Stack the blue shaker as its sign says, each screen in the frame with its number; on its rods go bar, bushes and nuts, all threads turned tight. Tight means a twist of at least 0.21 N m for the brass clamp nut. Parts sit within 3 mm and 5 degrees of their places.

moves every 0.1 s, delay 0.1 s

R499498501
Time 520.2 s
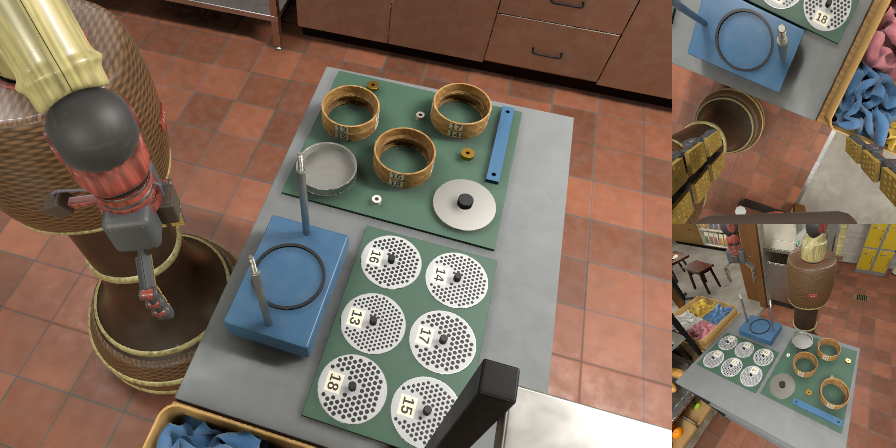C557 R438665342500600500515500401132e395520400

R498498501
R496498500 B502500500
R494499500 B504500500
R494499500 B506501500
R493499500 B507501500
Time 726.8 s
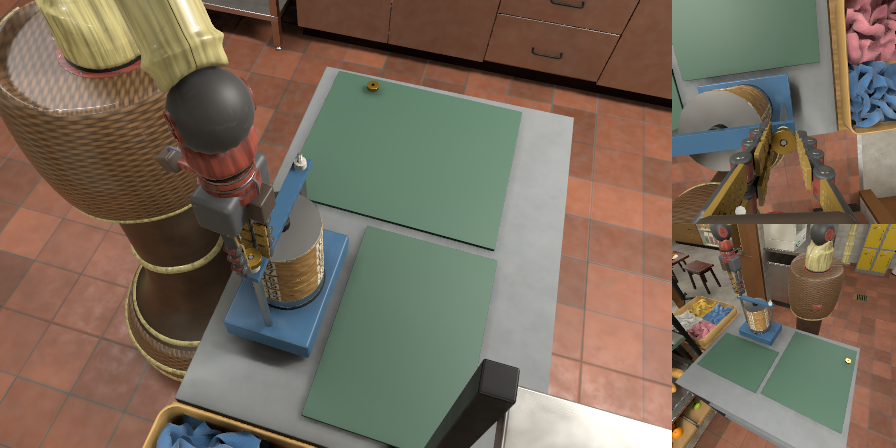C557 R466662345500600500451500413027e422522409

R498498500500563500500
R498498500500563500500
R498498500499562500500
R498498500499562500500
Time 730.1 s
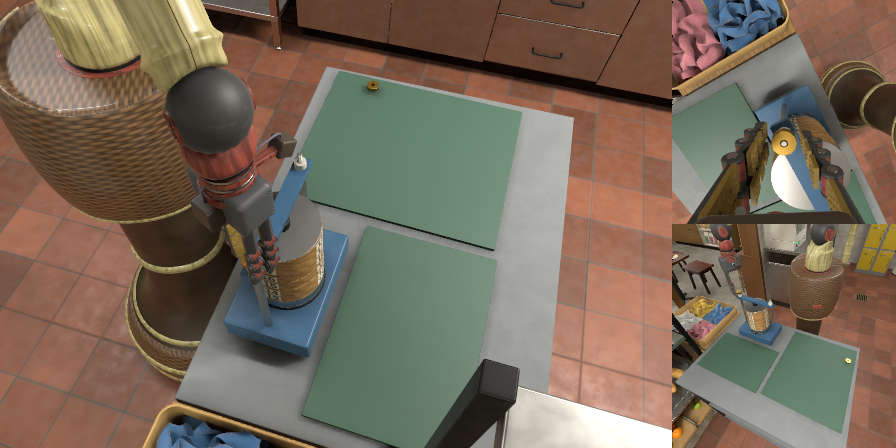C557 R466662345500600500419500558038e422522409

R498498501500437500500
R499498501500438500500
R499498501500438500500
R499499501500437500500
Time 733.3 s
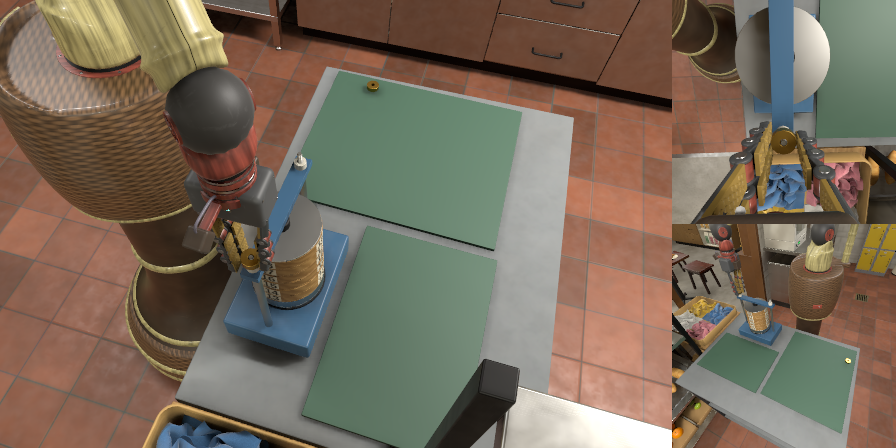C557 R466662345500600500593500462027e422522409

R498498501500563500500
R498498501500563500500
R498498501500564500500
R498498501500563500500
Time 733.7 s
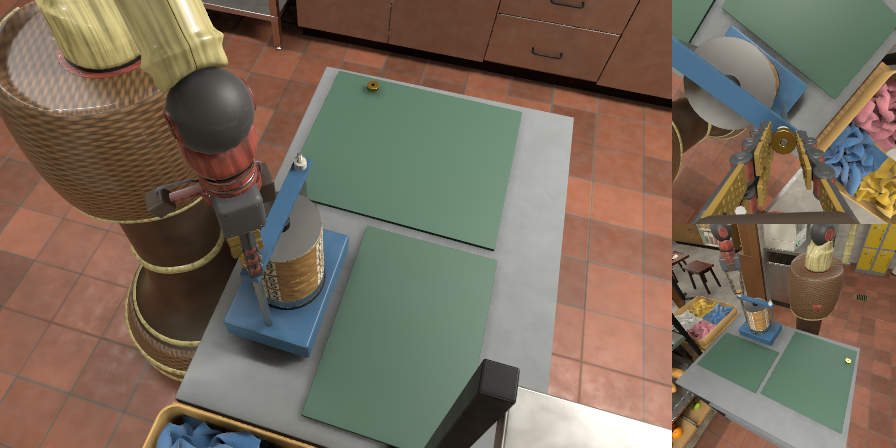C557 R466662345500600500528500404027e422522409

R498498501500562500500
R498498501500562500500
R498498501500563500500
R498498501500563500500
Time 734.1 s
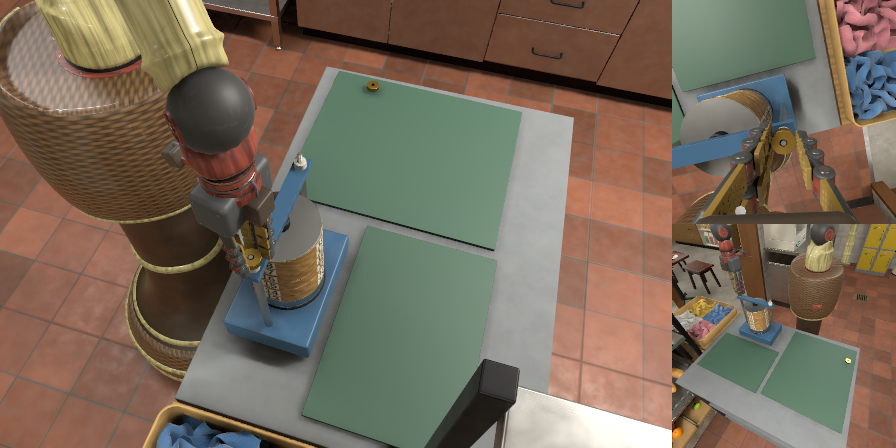C557 R466662345500600500442500418027e422522409

R498498500500563500500
R498498500500563500500
R498498500500562500500
R498498500500562500500
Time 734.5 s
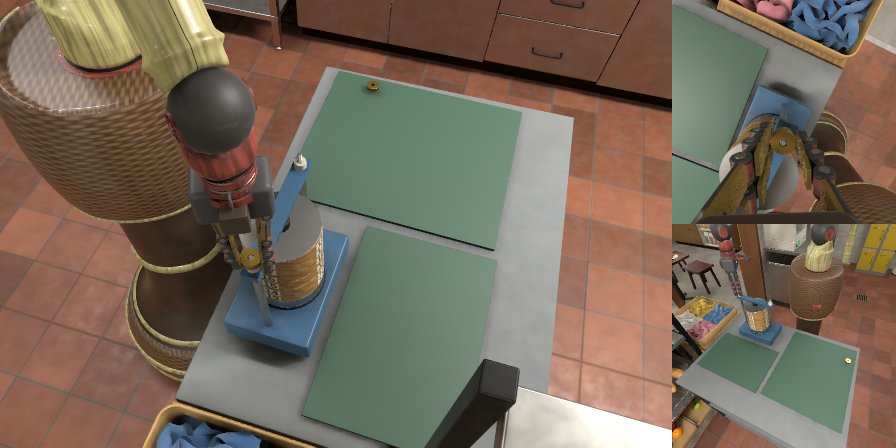C557 R466662345500600500400500495027e422522409

R498498500500563500500
R498498500500563500500
R498498500499563500500
R498498500499562500500
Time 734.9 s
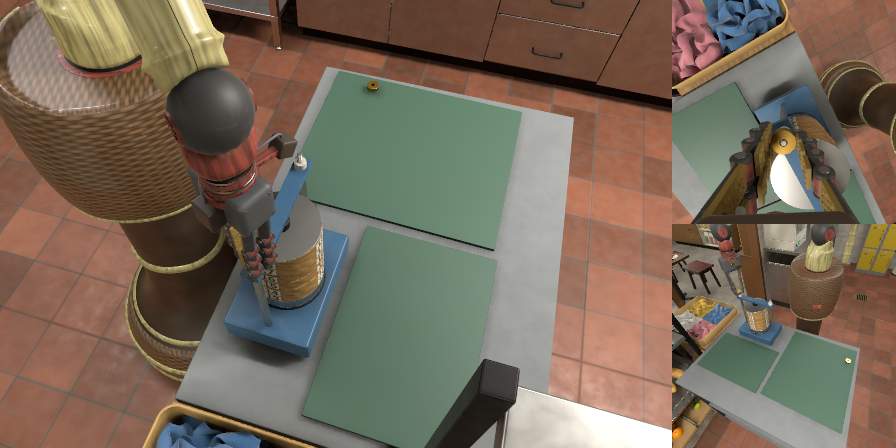C557 R466662345500600501434499575027e422522408

R498498500500562500500
R498498500500563500500
R498498500500563500500
R498498500500563500500
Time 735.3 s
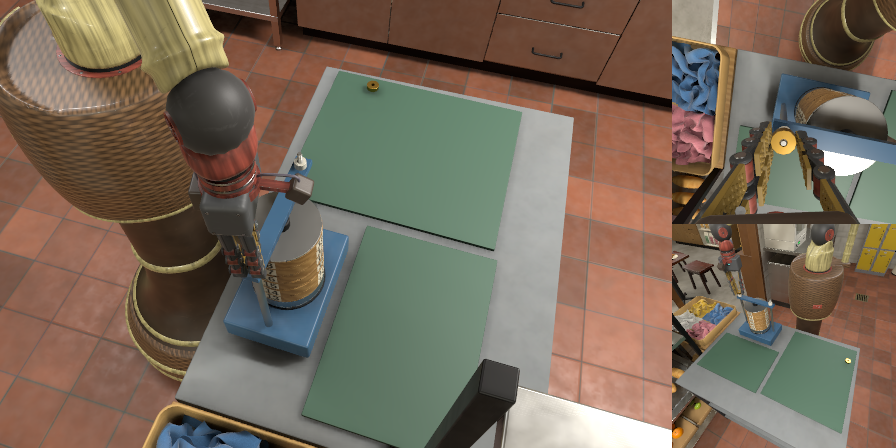C557 R466662345500600501517499599027e422522409

R498498500500549500500
R498498500500525500500
hold
hold
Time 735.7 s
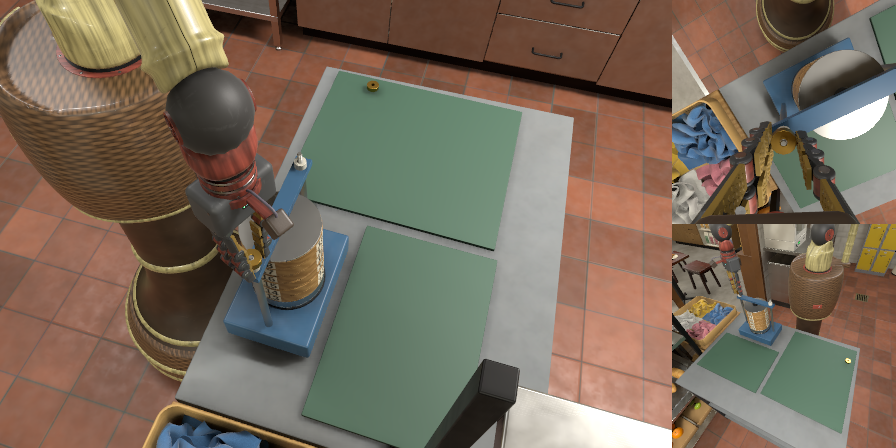C557 R466662345500600500567500574027e422522409

hold
R497498500500500500511
hold
hold
hold
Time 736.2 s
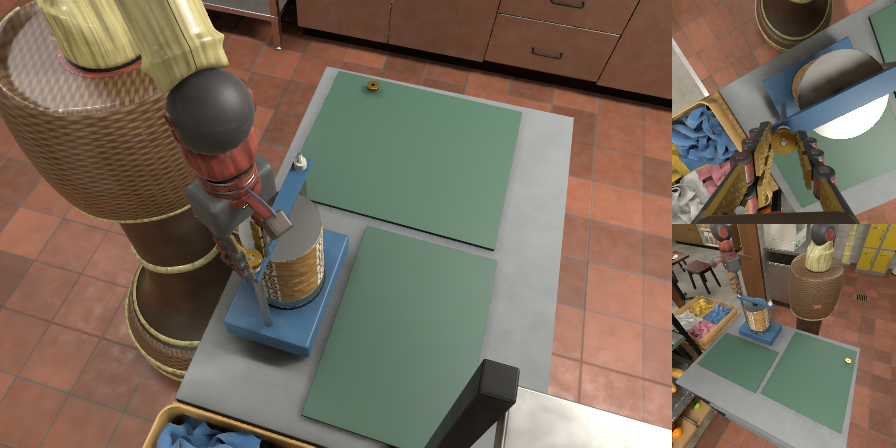C557 R466662345500600500567500574027e422522409

hold
hold
hold
hold
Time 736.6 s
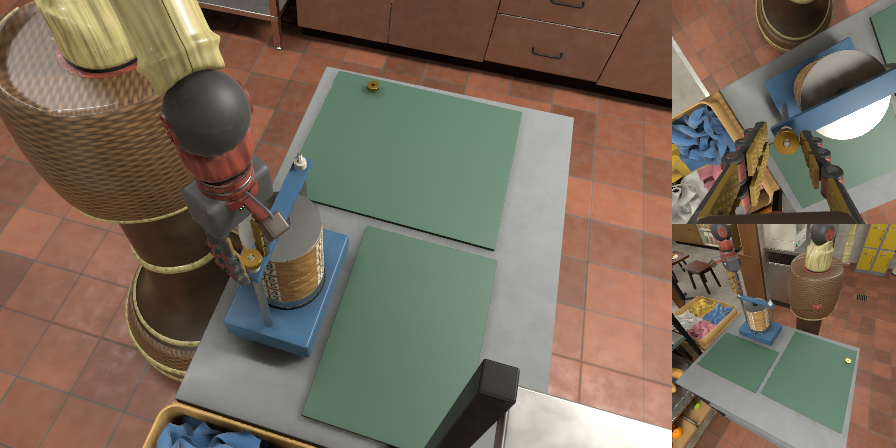C557 R465662345500600501567499574038e422522408

R500499502500486500500
R499499501500463500500
R499498501500445500500
R498498501499438500500
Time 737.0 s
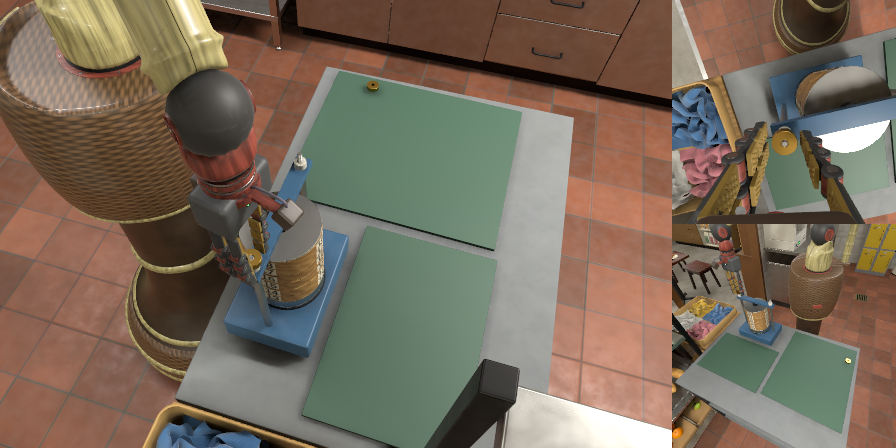C557 R466663345500600501528499596038e422522408

R499498501499437500500
R499498501500438500500
R499498501500438500500
R498499501500437500500
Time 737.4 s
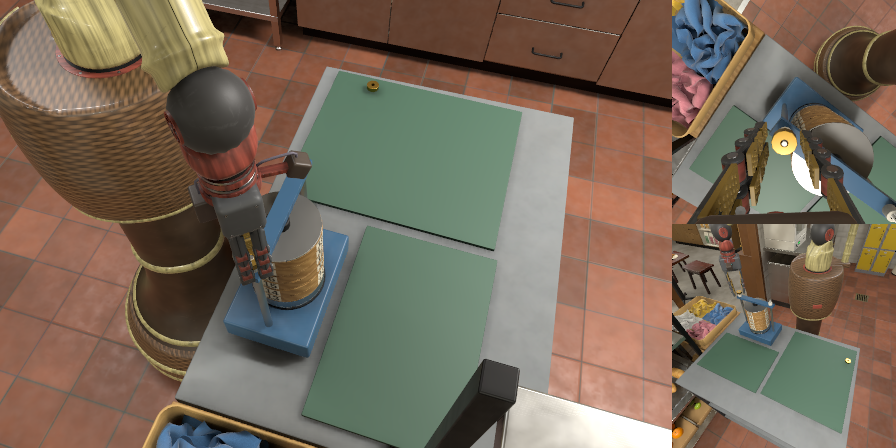C557 R466662345500600500442500582038e422522409

R498499501500437500500
R498498501500438500500
R499498501500438500500
R499498501500438500500
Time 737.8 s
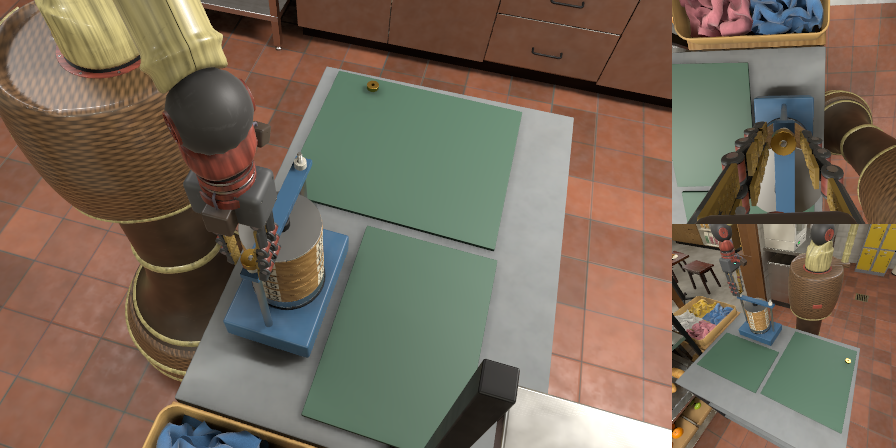C557 R466662345500600500401500517038e422522409

R499498501500437500500
R498498501500437500500
R498498501500438500500
R499498501499438500500
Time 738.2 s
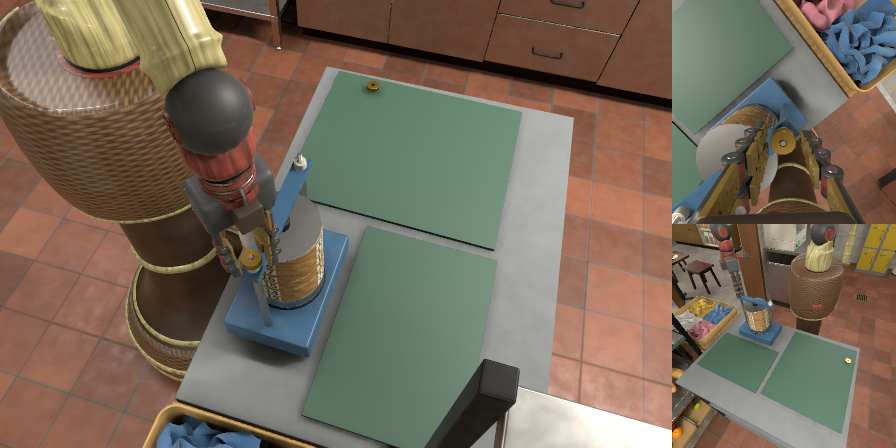C557 R466662345500600500433500426038e422522409

R499499501499437500500
R499499501500437500500
R499498501500438500500
R499498500499438500500
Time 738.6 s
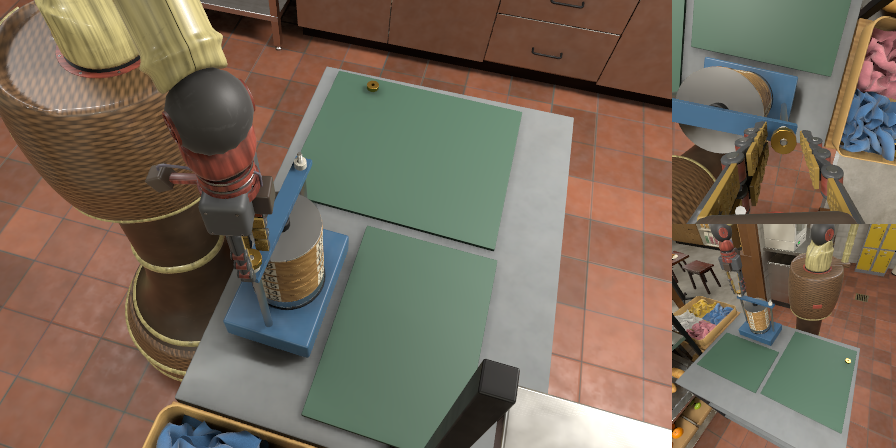C557 R466662345500600500516500401038e422522409

R498498501499438500500
R498498502500437500500
R499498501500437500500
R499499501500438500500
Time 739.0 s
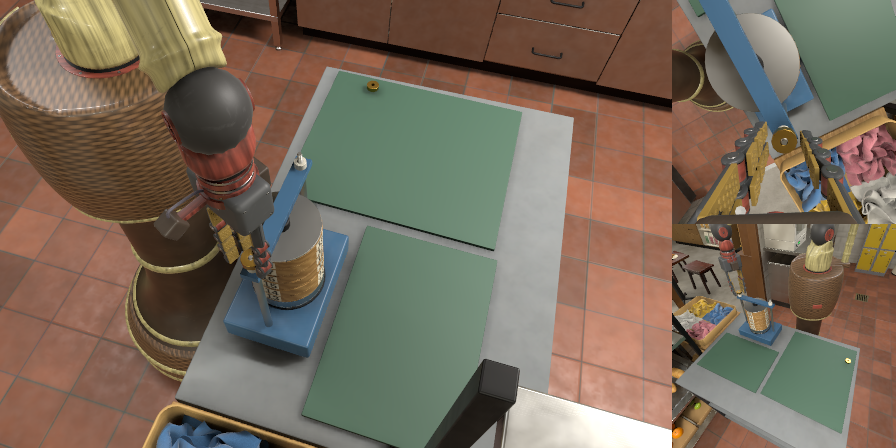C557 R466662345500600500581500442038e422522409

R499499501500438500500
R498498501500438500500
R498498501499451500462
R499498501499474500500
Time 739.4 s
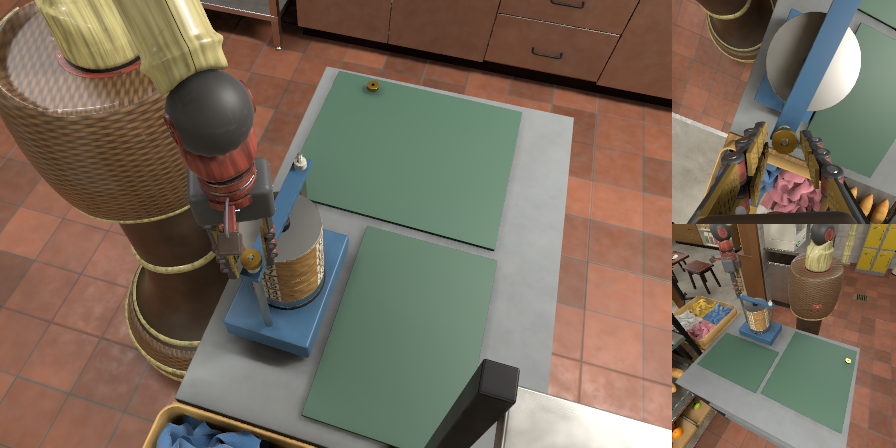C557 R466662345500600501597500526038e422522408

hold
R499498501
hold
hold
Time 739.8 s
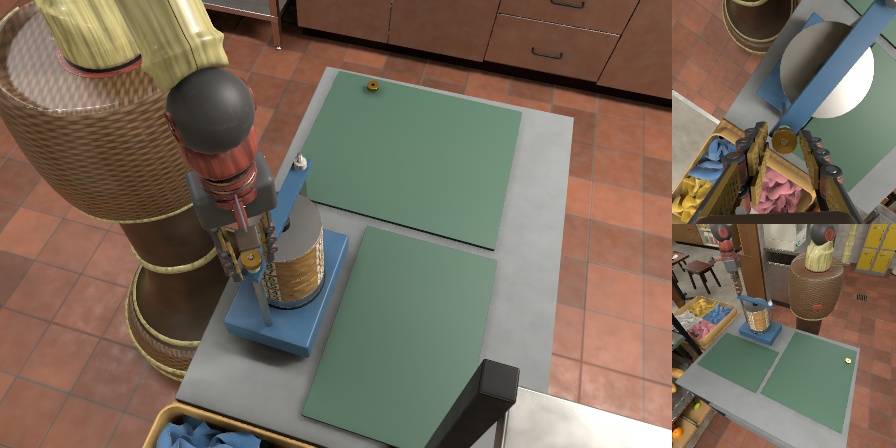C557 R466662345500600500592500538031e422522409

hold
hold
hold
hold
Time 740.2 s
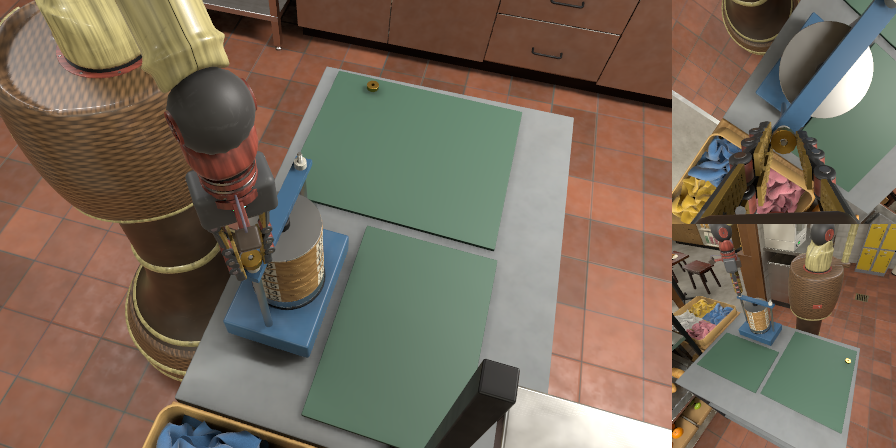C557 R466662345500600500592500538028e422522409

R497498501500514500500
R497498501500537500500
R498498501500555500500
R498498501500562500500
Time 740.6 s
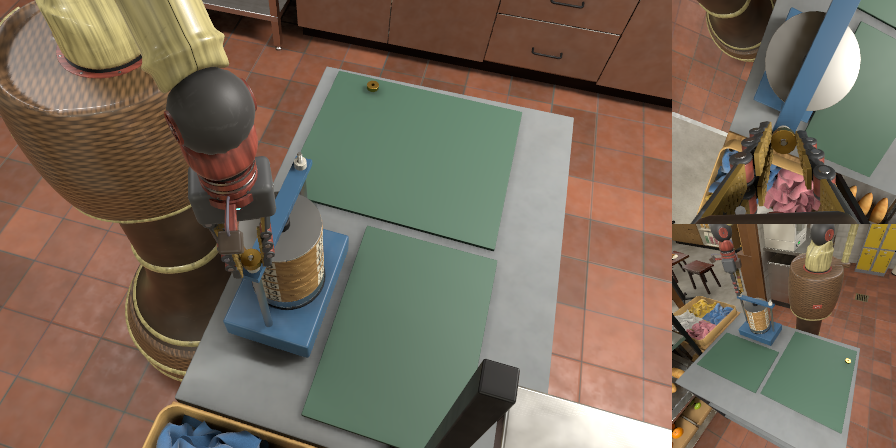C557 R466662345500600500600500495027e422522409

R498498501500563500500
R498498501500563499500
R498498501500563499500
R498498501500563499500
